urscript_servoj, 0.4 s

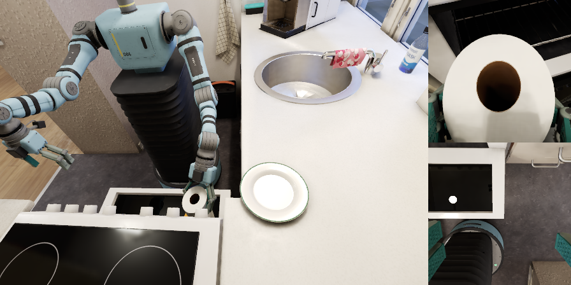R joints 70 0 45 0 -115 0, 553 -212 916, 0 0 -100, 0 -100 0, 120. L joints 32 15 62 33 -56 -30, 604 270 747, 65 -22 -73, -31 -95 1, 81. Torso joints 278. Camera 914 443 1419, -66 -15 -73, -9 99 -12
servoj([1.2176, 0.0005, 0.7920, -0.0004, -2.0097, -0.0008]) # right
rq_move(0) # right
servoj([0.5667, 0.2537, 1.0759, 0.5777, -0.9775, -0.5303]) # left
rq_move(83) # left
set_torso([0.278])

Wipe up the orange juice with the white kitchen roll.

servoj([1.2162, 0.0008, 0.7929, -0.0001, -2.0096, -0.0010]) # right
servoj([0.5948, 0.2514, 1.0181, 0.5772, -0.9502, -0.5587]) # left
rq_move(96) # left
